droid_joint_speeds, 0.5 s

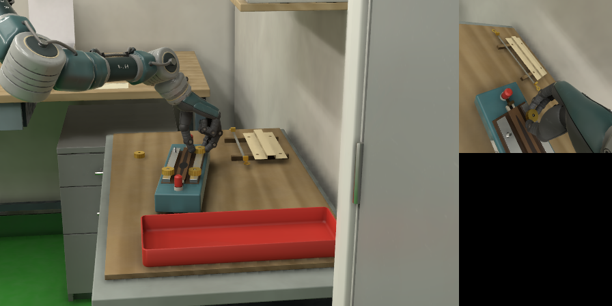R joints 41 53 -65 105 38 -51 34, 528 -154 81, 0 -1 -100, 93 38 0, 18, tips 16 28 124, 23 61 125, 6 60 125, -10 41 57, -22 41 51. Torso joints 791. Base. Camera 415 -1785 623, 10 94 -32, 99 -11 0

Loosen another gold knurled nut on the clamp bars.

[0.62, 0.02, -0.66, -0.42, 1.72, 0.33, -2.23, 0.97, -0.003, -0.009, 0.004, 0.001, 0.005, 0.002, 0.001, 0.004, 0.002, 0.001, 0.005, -0.003, -0.001, 0.002, -0.002, -0.001, 0.000, 0.000, 0.000]
